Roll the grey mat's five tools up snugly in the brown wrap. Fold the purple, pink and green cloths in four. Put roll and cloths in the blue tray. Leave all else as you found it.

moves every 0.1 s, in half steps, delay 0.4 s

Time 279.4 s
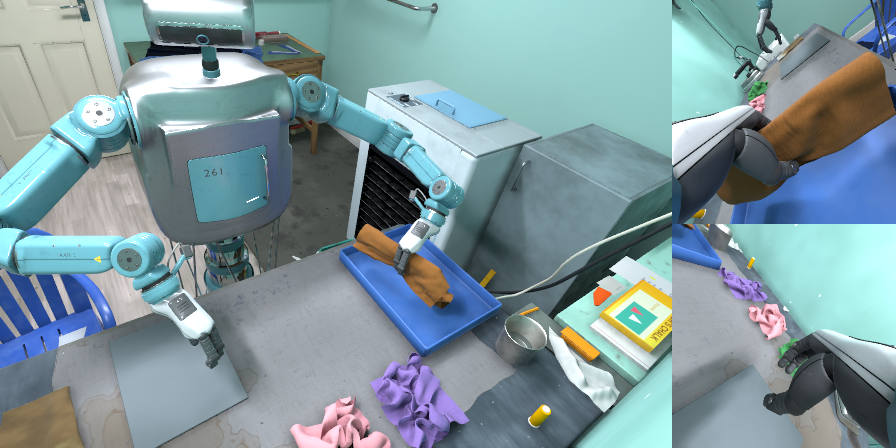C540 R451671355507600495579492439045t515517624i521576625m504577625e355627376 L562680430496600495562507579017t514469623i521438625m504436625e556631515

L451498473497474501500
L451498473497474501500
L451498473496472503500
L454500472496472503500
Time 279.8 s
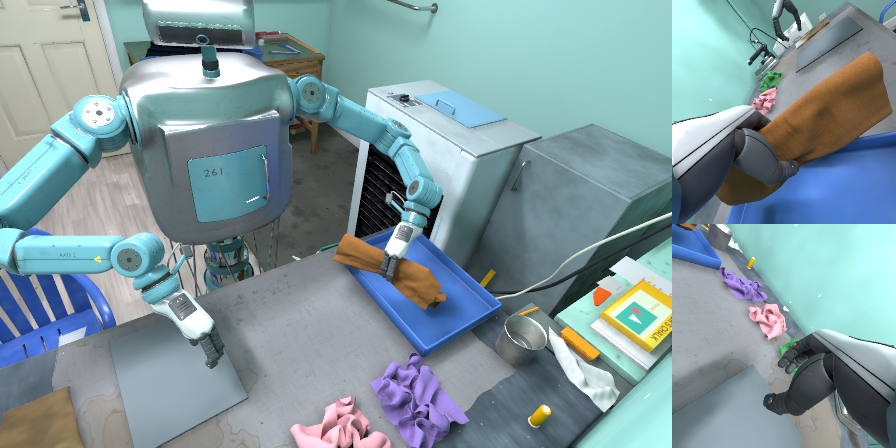C540 R451671355507600495579492439045t515517624i521576625m504577625e355627376 L550680423497600493542508591017t514469623i521438625m504436625e555631517

L456500473497472501500
L456500475497472501500
L456500475497472501500
L458502476497472501500
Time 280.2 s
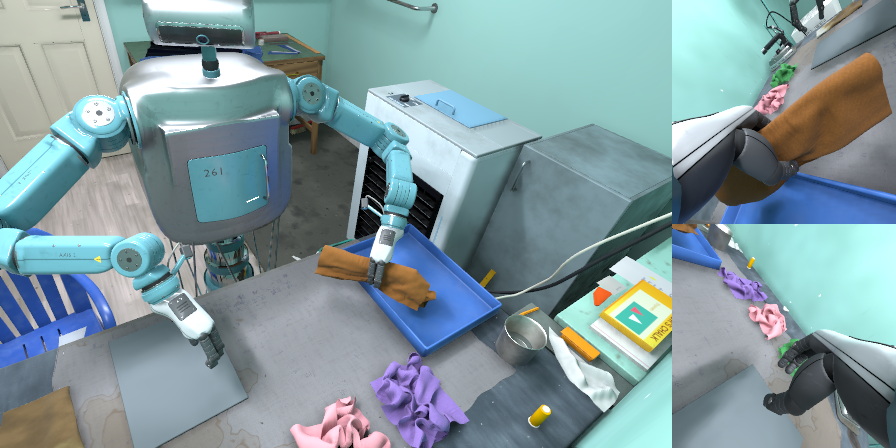C540 R451671355507600495579492439045t515517624i521576625m504577625e355627376 L540679417498599490523510597017t514469623i521438625m504436625e553634516

L458502476498472499500
L458504476498472499500
L458506476498474499500
L457508478498474499500
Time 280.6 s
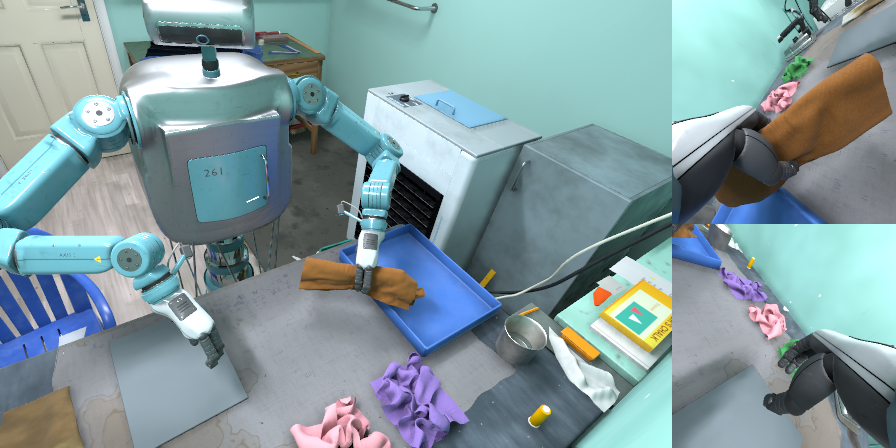C540 R451671355507600495579492439045t515517624i521576625m504577625e356627376 L531680411500599488503512599017t514469623i521438625m504436625e550642512

L457508478497472501500
L456510475496472500500m500504499
L457514474497472498500e448534457
L455516474497474498500i500510497e447532456
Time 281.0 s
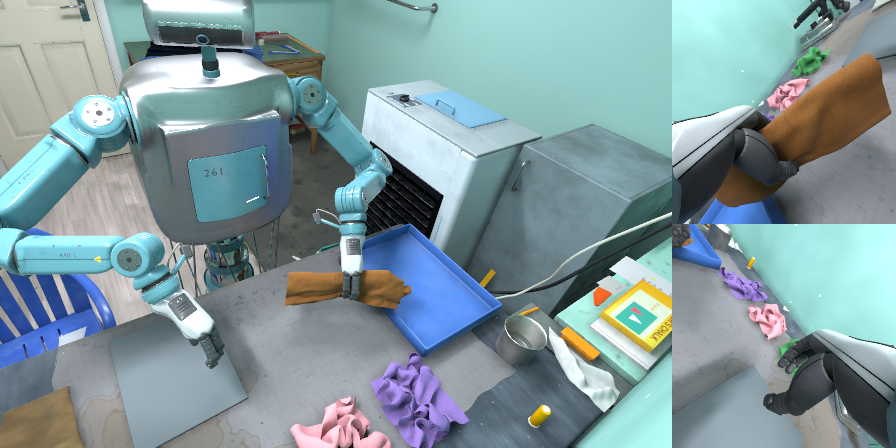C540 R451671355507600495579492439045t515517624i521576625m504577625e356627376 L523681407502599487486513598017t514469623i521438625m504436625e543652505

L456516475497476498500e446528461
L460518477497480498500
L469522482495484497500
L476528486495488497500
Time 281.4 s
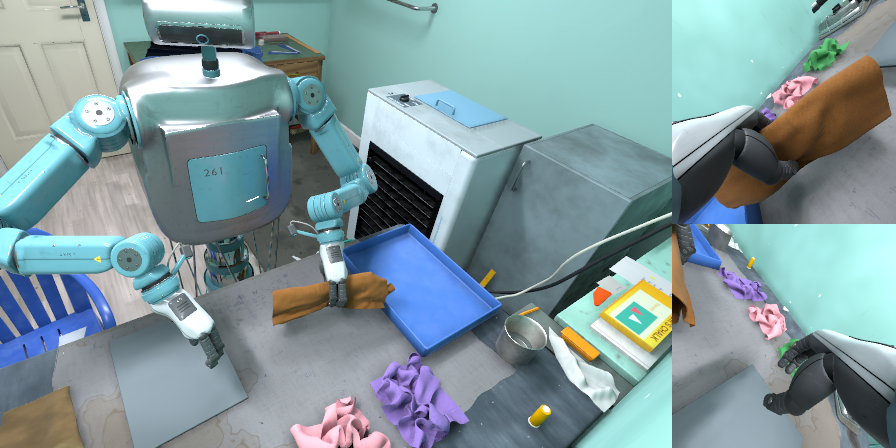C540 R451670355507600495579491439045t515517624i521576625m504577625e356626376 L513684401506599486464515592016t514469623i521438625m504437625e532660496

L481532489497492498500
L484532491497494498500
L490520494
L497506498498498499500
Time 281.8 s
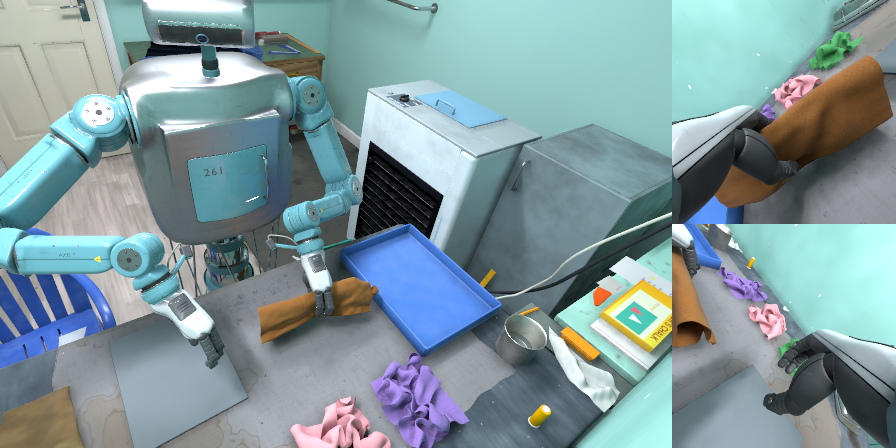C540 R451671355507600495579492439045t515517624i521576625m504577625e356626376 L506689397509598484452519586016t514469623i521438625m504437625e522665490

hold
hold
hold
hold
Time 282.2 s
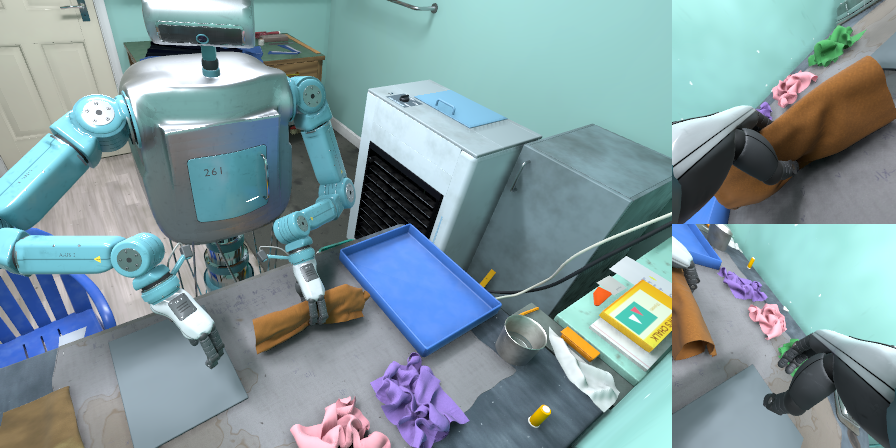C540 R451671355507600495579492439045t515517624i521576625m504577625e356626376 L503694395511598482449521583016t514469623i521438625m504437625e517668489

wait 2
L500500500502500501500
L500504500505500503500
L501510498510500506500
L501514498512500507500
L501514498513500510500
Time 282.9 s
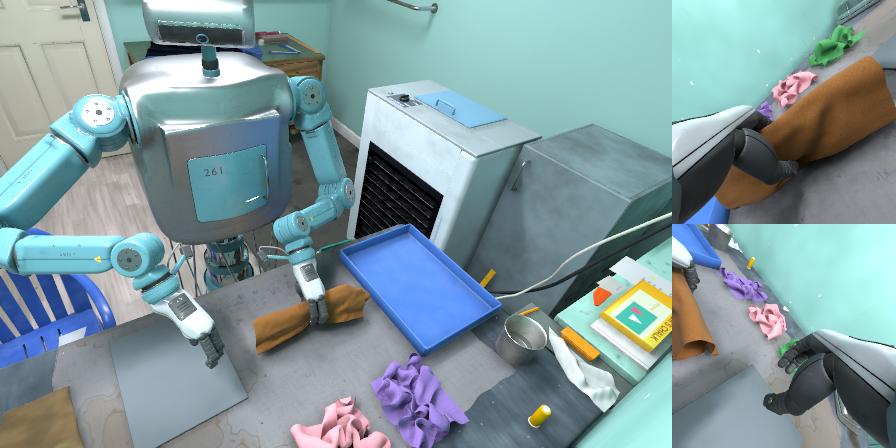C540 R451671355507600495579492439045t515517624i521576625m504577625e355626376 L503694395511598482448521583016t514469623i521438625m504437625e516668489

L501514498511500509500
L501512498510500506500
L501508498509500505500t502490498i500507498m500503499
L500504500507500504500t501498500i500500499m500499500
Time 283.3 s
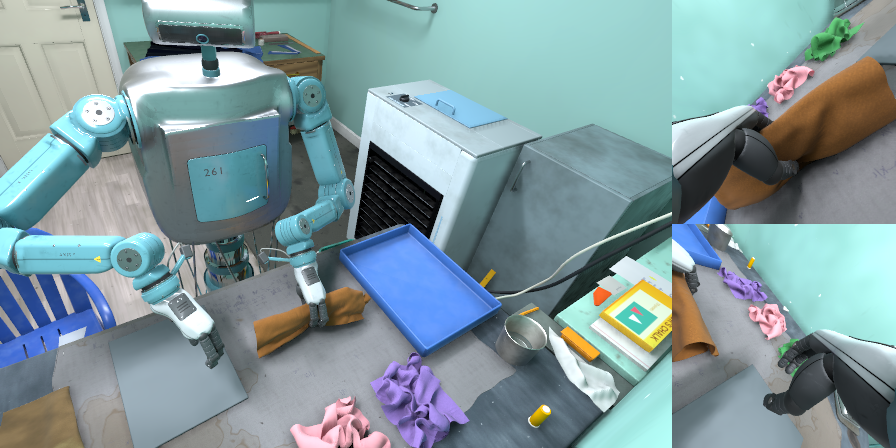C540 R451671355507600495579492439045t515517624i521576625m504577625e355626376 L503696395508599488448514584016t514469623i521438625m504437625e516668487

L500504500t501505501i500495500m500496500
L500504500m500497500
Lt501508500i500492500m500494500
L500504500t500504500i500496500m500498500
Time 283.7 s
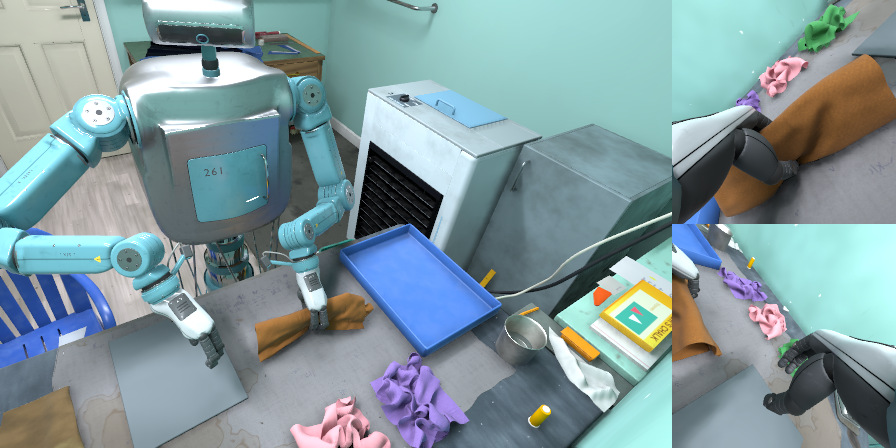C540 R451671355507600495579492439045t515517624i521576625m504577625e355626376 L503699395503600496447505585016t514469624i521438625m504436625e516667485

L500504500t500505500i500495500m500495500
Lt500502500i500498500m500497500
L500502500t500505500i500495500m500495500
Lm500496500
